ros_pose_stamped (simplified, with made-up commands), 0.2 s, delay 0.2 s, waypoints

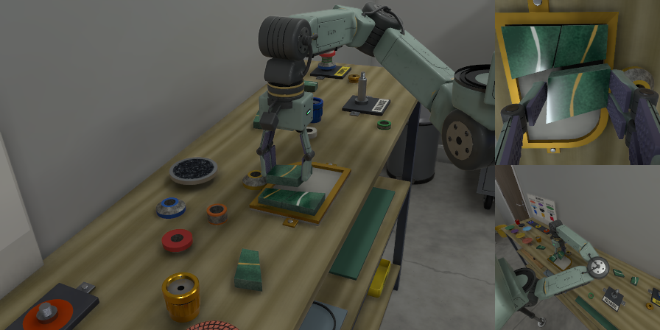R 532 164 59, 0 0 -100, 99 12 0, 63. Base. Camera 114 868 526, 51 -71 -49, -83 -56 -6
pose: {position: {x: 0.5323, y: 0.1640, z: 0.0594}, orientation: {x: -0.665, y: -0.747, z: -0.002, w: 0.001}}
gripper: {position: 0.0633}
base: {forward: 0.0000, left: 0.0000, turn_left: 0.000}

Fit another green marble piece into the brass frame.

pose: {position: {x: 0.5325, y: 0.1640, z: 0.0398}, orientation: {x: -0.665, y: -0.747, z: -0.002, w: 0.001}}
gripper: {position: 0.0575}
base: {forward: -0.0005, left: -0.0008, turn_left: 0.000}
